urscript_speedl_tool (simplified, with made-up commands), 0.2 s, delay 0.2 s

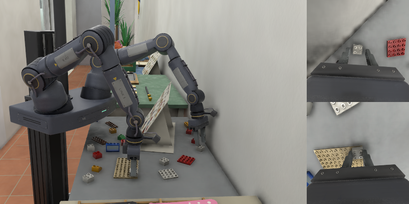R -53 588 1003, 0 100 -1, 2 -1 -100, 30. L 258 574 1272, 17 98 -15, -66 0 -75, 46. Base. Camera 619, 1 29 96, 100 -4 0

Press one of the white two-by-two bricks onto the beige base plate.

right: speedl(in_tool([0.001, 0.000, 0.015, 0.00, 0.00, 0.00]), a=5)
right: rq_move(254)
left: speedl(in_tool([-0.008, -0.002, 0.034, 0.00, 0.00, 0.00]), a=5)
left: rq_move(149)
set_base([-0.001, -0.001, 0.00])
